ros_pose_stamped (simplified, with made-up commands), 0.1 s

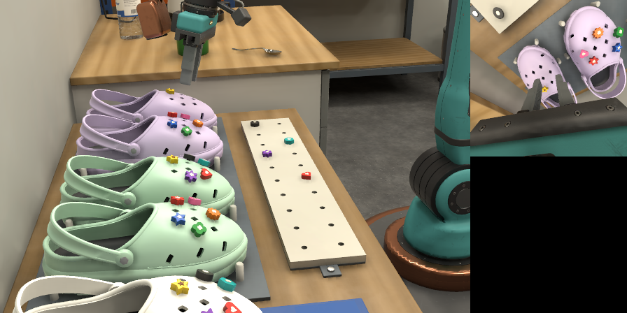R 584 208 126, 20 9 -98, 0 100 9, 27. Camera 264 1238 446, 20 -89 -41, -98 -21 -3
pose: {position: {x: 0.5841, y: 0.2078, z: 0.1260}, orientation: {x: 0.005, y: 0.994, z: 0.043, w: 0.103}}
gripper: {position: 0.0267}

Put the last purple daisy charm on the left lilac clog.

pose: {position: {x: 0.5198, y: 0.2406, z: 0.1091}, orientation: {x: 0.036, y: 0.997, z: 0.031, w: 0.060}}
